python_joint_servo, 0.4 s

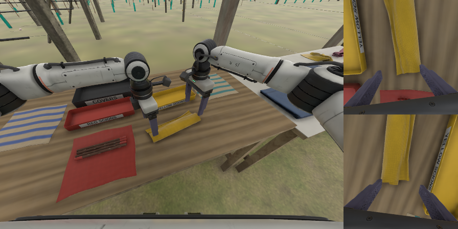R joints 88 19 -87 68 -93 91 -69, 563 -110 62, 1 0 -100, 88 48 1, 100. L joints 90 29 -91 99 89 -89 10, 451 95 62, 1 0 -100, -88 -48 0, 100. Torso joints 353. Base. Head 0 49. Camera 148 0 469, 66 0 -75, 0 -100 0
right.servo_j([1.533, 0.335, -1.527, 1.194, -1.622, 1.582, -1.213])
right.gripper.move(0.100)
left.servo_j([1.570, 0.498, -1.590, 1.733, 1.562, -1.549, 0.169])
left.gripper.move(0.100)
torso.move(0.353)
base.move(0.000, 0.000, 0.000)
head.move(0.000, 0.851)

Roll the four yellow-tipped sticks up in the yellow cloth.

right.servo_j([1.504, 0.434, -1.536, 1.338, -1.631, 1.564, -1.168])
left.servo_j([1.552, 0.494, -1.617, 1.822, 1.540, -1.520, 0.261])
torso.move(0.354)
head.move(0.002, 0.851)
